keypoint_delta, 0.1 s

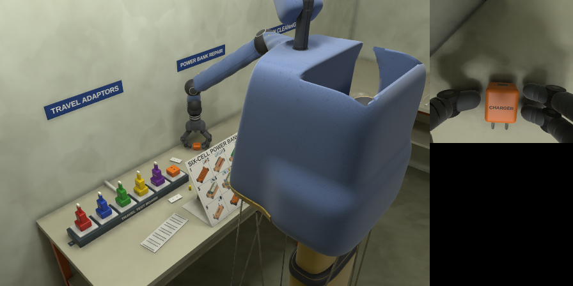R -118 1124 1732, 1 100 -1, 100 -1 3, 52, tips 0 -38 162, 15 37 164, -15 37 164. Base. Camera 1134, -1 54 84, 100 1 0

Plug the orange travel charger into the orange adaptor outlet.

R500500500505499501495499500t500505497i500496496m500495497 B500500500
